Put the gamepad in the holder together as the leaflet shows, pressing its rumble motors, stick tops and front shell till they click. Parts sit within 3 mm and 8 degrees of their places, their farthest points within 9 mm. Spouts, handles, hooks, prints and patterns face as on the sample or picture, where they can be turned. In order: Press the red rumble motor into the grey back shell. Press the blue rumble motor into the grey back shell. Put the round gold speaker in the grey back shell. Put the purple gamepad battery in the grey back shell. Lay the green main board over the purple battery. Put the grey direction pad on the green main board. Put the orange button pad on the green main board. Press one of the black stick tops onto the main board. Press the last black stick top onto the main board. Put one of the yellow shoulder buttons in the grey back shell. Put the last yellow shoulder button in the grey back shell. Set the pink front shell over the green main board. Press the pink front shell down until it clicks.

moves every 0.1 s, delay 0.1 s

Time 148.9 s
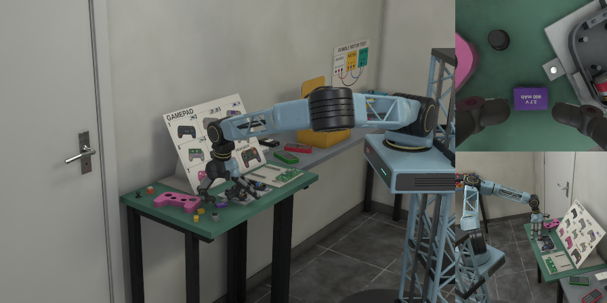C520 R490719724497598517595497531041t500467658i530624657m500531660r470625657e564610632

R500507501
hold
hold
hold
R500501500t500505500m500497500
R500502500t500506500m500495500
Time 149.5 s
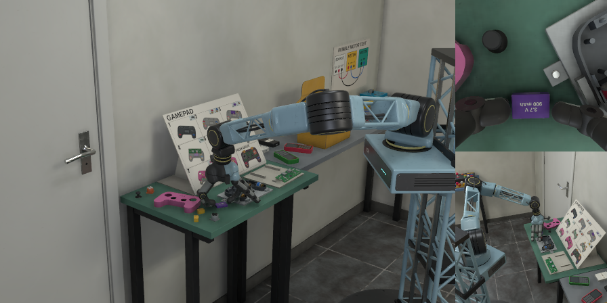C520 R490721724497599517595497532041t500467658i530624657m500531660r470625657e563611632

hold
Rt500504500m500495500
Rt500499499i500499501m500499499r500499501
Rt500499499i500497503r500498502
Ri500495504r500497502
Ri500495504m500498500r500497502
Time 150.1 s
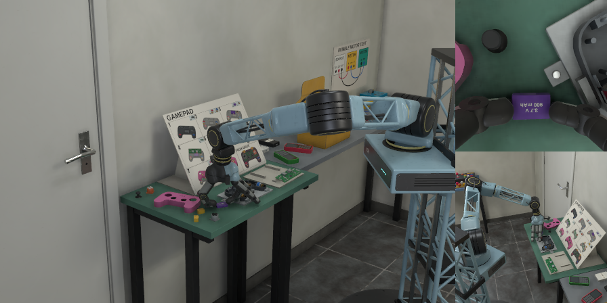C520 R490722724497599517595497532035t500470658i530623658m500528660r470624658e563612632

Rt500501500i500496503
Rr500497503
Ri500498501m500498500r500497503
R500497500t500502500i500496503m500497499r500494505
R500494500i500495504r500496503
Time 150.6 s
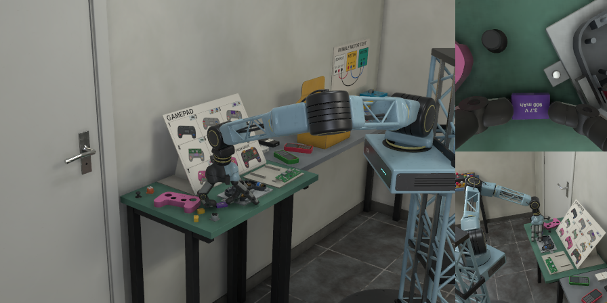C520 R490722724497599517595497532034t500470658i530618662m500527660r470619662e563612632

R501491500t500502499m500497499r500496503
R501490500i500494504r500496503
R500493500t500502499i500494504r500495503
hold
Rr500497502
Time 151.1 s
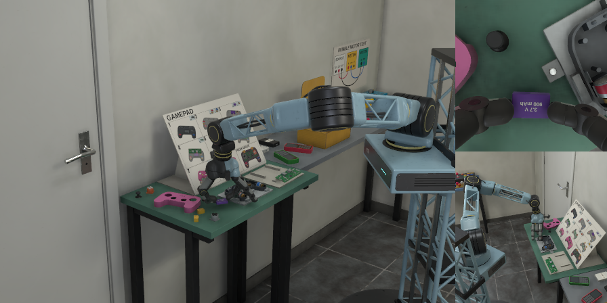C520 R490718724497599517595497532033t500470658i530609669m500527660r470611667e564609632

Rr500497502
R500498500
R501489499500498500500e504497497
R502480498500494500500e508489496
R505481501500484500500e508479500
R508488505500473500500e506474505
